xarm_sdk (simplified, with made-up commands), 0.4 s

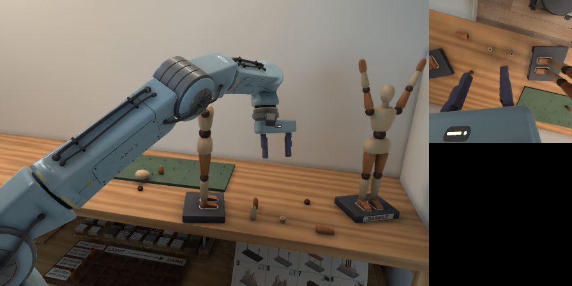R 583 -365 197, -30 -14 -94, -44 90 0, 53. Camera -297 -430 541, 91 22 -34, 24 -97 2
arm.set_servo_cartesian([583.2, -365.2, 197.1, 179.9, -19.5, -154.2])
arm.set_gripper_position(622)

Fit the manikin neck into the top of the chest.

arm.set_servo_cartesian([584.6, -395.8, 99.5, 179.9, -25.4, -150.5])
